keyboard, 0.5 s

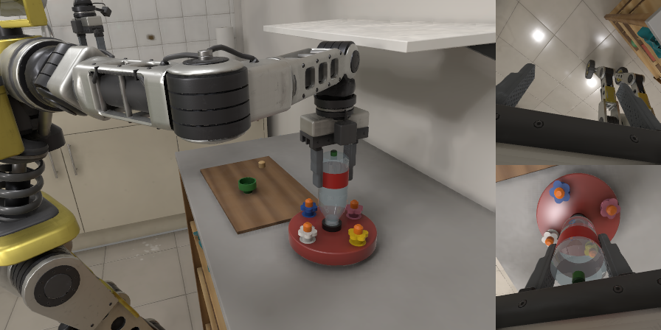R 138 304 623, 0 100 0, 94 0 34, 53. L -509 127 1256, 0 100 0, 73 0 -69, 110. Base. Camera 450, -3 40 92, 100 7 0

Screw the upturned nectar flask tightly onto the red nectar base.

R> e10 x10
